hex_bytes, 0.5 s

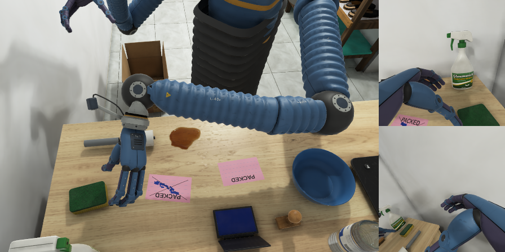R -301 478 714, 25 35 -90, -96 -4 -29, 116, tips 15 -27 139, 23 111 142, 6 111 142, -11 111 137. L -180 590 226, -50 78 -37, -44 14 89, 87, tips 15 10 141, 23 -92 142, 6 -92 142, -10 -94 137. Camera 703, 2 83 56, 100 -2 0

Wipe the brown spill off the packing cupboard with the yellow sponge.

7FD8057FE80080080000080080080080080080080080080080080080081F81F8E37FA7BD8573F2800800800800800800800800800800800800
